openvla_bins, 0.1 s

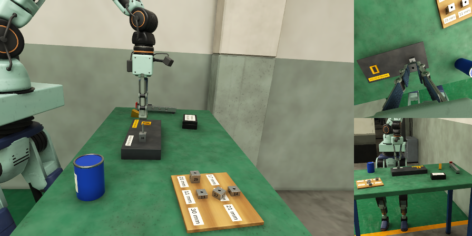R -114 -25 729, -5 96 28, 7 28 -96, 23. Base. Camera 343, 6 -96 -29

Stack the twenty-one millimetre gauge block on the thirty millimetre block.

128 129 128 128 128 128 29 128 128 128
